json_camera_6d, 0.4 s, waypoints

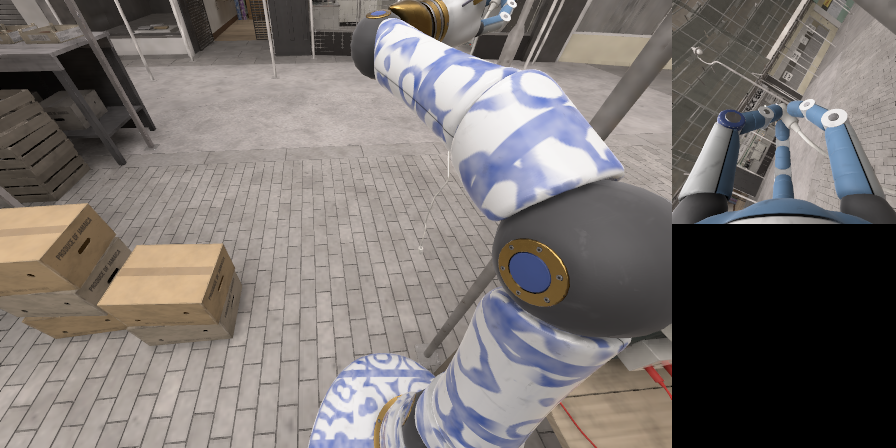R 258 -367 410, 80 -53 28, 13 61 78, 11, tips 0 -11 144, 13 5 146, -15 6 146. Base. Head 0 46. Camera 774, 0 -70 -72
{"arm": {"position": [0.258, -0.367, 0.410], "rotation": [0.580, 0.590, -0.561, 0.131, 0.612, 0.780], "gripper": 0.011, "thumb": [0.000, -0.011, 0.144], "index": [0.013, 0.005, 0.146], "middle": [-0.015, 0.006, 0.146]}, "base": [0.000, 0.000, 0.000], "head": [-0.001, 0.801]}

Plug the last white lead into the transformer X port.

{"arm": {"position": [0.258, -0.367, 0.410], "rotation": [0.580, 0.590, -0.561, 0.131, 0.613, 0.780], "gripper": 0.000, "thumb": [0.000, -0.010, 0.144], "index": [0.006, 0.004, 0.143], "middle": [-0.009, 0.005, 0.144]}, "base": [-0.125, -0.011, -0.001], "head": [-0.003, 0.800]}
